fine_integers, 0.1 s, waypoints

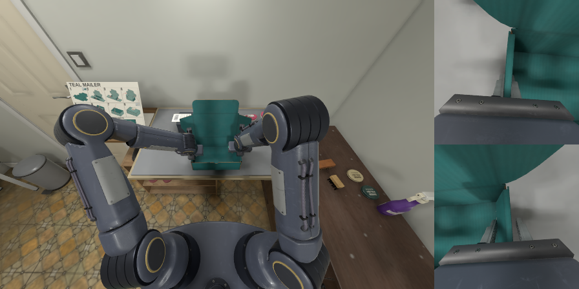R 534 -110 944, 42 1 -91, 2 -100 0, 41. L 520 126 932, 42 2 -91, 1 -100 -1, 9. Base. Head 0 50. Camera 50 1 1586, 64 0 -77, 0 -100 0
53421,-10955,94351,-30605,-306,-6786,4086,52025,12586,93241,-30562,-155,-6658,887,0,0,0,1,8785

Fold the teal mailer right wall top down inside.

53417,-11094,94342,-30631,-197,-6789,1485,52047,12738,93158,-30452,-204,-6860,0,-29,2,-1,11,8780
